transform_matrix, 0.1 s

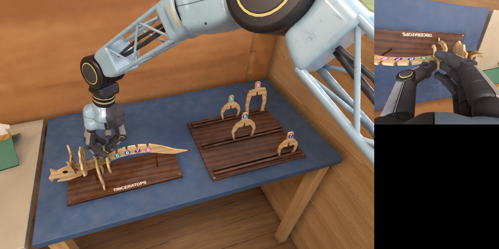R 723 533 166, -2 19 -98, -11 97 20, 4, tips 0 -12 176, 30 4 176, 0 15 180, -30 5 176. Camera 125 372 778, 72 -13 -68, -18 -98 -1
matrix: -0.993 -0.112 -0.022 0.723 -0.114 0.974 0.195 0.533 -0.001 0.196 -0.981 0.166; gripper: 0.004; thumb: 0.000 -0.012 0.176; index: 0.030 0.004 0.176; middle: 0.000 0.015 0.180; ring: -0.030 0.005 0.176

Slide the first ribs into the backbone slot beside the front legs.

matrix: -0.993 -0.112 -0.022 0.723 -0.114 0.974 0.194 0.533 0.000 0.196 -0.981 0.172; gripper: 0.005; thumb: 0.000 -0.013 0.176; index: 0.030 0.006 0.176; middle: 0.000 0.016 0.179; ring: -0.030 0.007 0.176
